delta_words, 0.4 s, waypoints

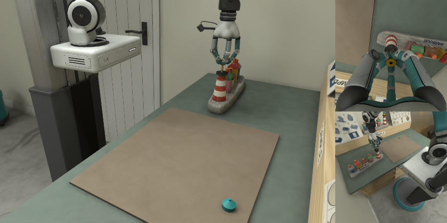R 219 263 994, -2 100 0, 92 2 40, 19, tips 0 -16 147, 15 -4 147, 10 15 147, -11 16 147, -17 -5 146. Base. Camera 1292, 0 44 90, 100 -1 0

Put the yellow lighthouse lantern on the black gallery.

R down 27 tipright 1 close 15t500507496i492502496m495492496r506492496l508503496 B500500500
